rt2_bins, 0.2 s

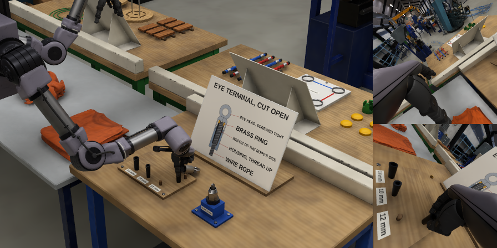R 501 -415 65, 0 0 -100, 77 64 0, 14, tips 15 27 125, 21 57 126, 5 55 126, -11 40 66, -27 37 60. L 622 128 487, 0 0 -100, -100 0 0, 96, tips 15 12 123, 26 -105 124, 5 -106 125, -16 -106 122, -40 -102 103. Base. Camera -727 -1754 1338, 59 63 -51, 73 -69 0

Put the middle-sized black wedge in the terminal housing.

0 128 127 140 128 128 128 255 128 133 126 128 125 127 128 125 127 128 128 126 128 128 127 128 128 128 128 128 128 0 128 128 128 128 128 128 128 128 128 128 128 128 128 128 128 128 128 128
